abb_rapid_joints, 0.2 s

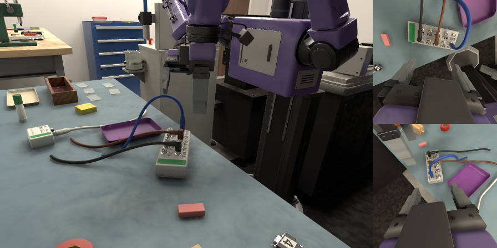R joints 122 20 63 108 74 27 -143, 500 116 920, 40 66 -64, 86 -52 0, 78. L joints 155 -4 -7 93 28 -74 -18, 528 264 940, 0 0 -100, -52 -85 0, 94. Torso joints 610. Camera 800 707 1115, -43 -80 -41, -89 46 3
T_ROB_R: MoveAbsJ [122.4,20.0,62.8,108.4,74.1,26.7,-142.8], vmax, fine, tool0;
T_ROB_R: g_MoveTo 77.6;
T_ROB_L: MoveAbsJ [154.8,-4.4,-6.5,92.7,28.3,-74.1,-18.3], vmax, fine, tool0;
T_ROB_L: g_MoveTo 94.0;
Set_torso [609.8];

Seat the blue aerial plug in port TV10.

T_ROB_L: MoveAbsJ [155.0,-4.5,-6.4,93.0,28.3,-74.0,-18.2], vmax, fine, tool0;
